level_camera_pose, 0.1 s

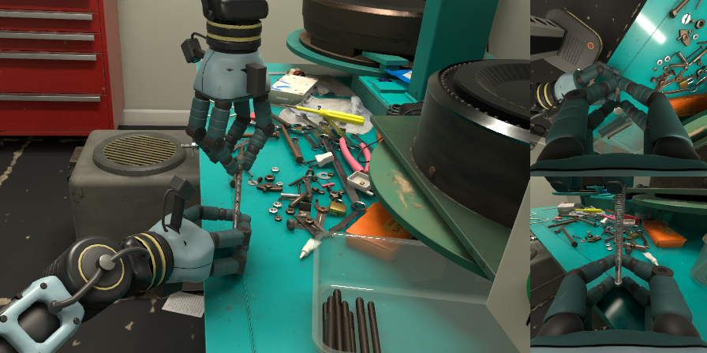R -16 367 537, 61 22 76, 78 0 -63, 0, tips 19 -8 129, 19 7 129, -19 11 131, -19 -13 130. L -27 266 551, 0 100 0, 74 0 67, 0, tips 19 5 131, 19 -8 131, -19 -11 131, -19 10 131. Camera 398, 3 47 88, 100 -6 0
R496592384561522576578500437000t500500500i500500500m500500500r500500500 L493566388500600500574500567000t500500500i500500500m500500500r500500500

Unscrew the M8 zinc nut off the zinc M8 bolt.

R496592384566523572574500432001t500499501i500501501m500494498r500506498 L492566385500600500516500599000t500499499i500504498m500506498r500495498
